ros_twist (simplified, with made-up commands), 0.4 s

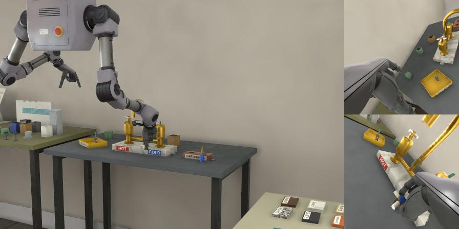R 322 -273 58, 4 2 -100, 85 52 4, 5, tips 14 32 124, 22 60 125, 5 45 63, -12 43 56, -28 40 51. L 414 304 358, 0 0 -100, -85 53 0, 71, tips 15 12 123, 26 -105 125, 5 -44 74, -11 -40 66, -27 -38 59. Base. Camera -1674 -1403 561, 89 44 -14, 44 -90 0

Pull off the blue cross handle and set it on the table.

right_twist: {linear: {x: -0.006, y: 0.002, z: -0.093}, angular: {x: 0.00, y: 0.00, z: 0.00}}
right_gripper: {position: 0.000}
right_thumb: {thumb_x: 0.000, thumb_y: 0.000, thumb_z: 0.000}
right_index: {index_x: 0.000, index_y: 0.000, index_z: 0.000}
right_middle: {middle_x: 0.000, middle_y: 0.000, middle_z: 0.000}
right_ring: {ring_x: 0.000, ring_y: 0.000, ring_z: 0.000}
right_little: {little_x: 0.000, little_y: 0.000, little_z: 0.000}
left_twist: {linear: {x: 0.000, y: 0.000, z: 0.000}, angular: {x: 0.00, y: 0.00, z: 0.00}}
left_gripper: {position: 0.071}
left_thumb: {thumb_x: 0.000, thumb_y: 0.000, thumb_z: 0.000}
left_index: {index_x: 0.000, index_y: 0.000, index_z: 0.000}
left_middle: {middle_x: 0.000, middle_y: 0.000, middle_z: 0.000}
left_ring: {ring_x: 0.000, ring_y: 0.000, ring_z: 0.000}
left_little: {little_x: 0.000, little_y: 0.000, little_z: 0.000}
cmd_vel: {linear: {x: 0.000, y: 0.000}, angular: {z: 0.000}}
